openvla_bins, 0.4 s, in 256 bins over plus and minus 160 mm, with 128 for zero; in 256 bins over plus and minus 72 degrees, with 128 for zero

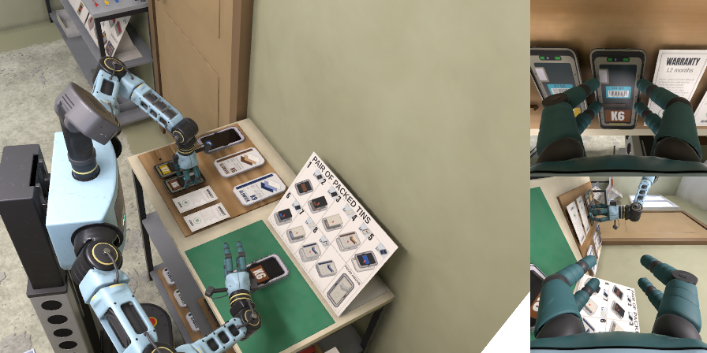R -93 223 1568, -19 -72 66, 6 -68 -73, 57, tips 19 -37 131, 19 37 131, -19 37 131, -19 -37 131. L -274 3 1940, -7 69 73, 51 65 -57, 48, tips 19 31 130, 19 -33 131, -19 -33 131, -19 31 131. Base. Camera 1474, 7 -68 -73

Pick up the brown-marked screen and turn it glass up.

128 128 128 128 128 128 131 128 128 128 128 128 128 128 128 128 128 128 128 149 130 86 105 136 124 75 128 126 128 128 131 127 128 132 127 128 124 127 128 128 128
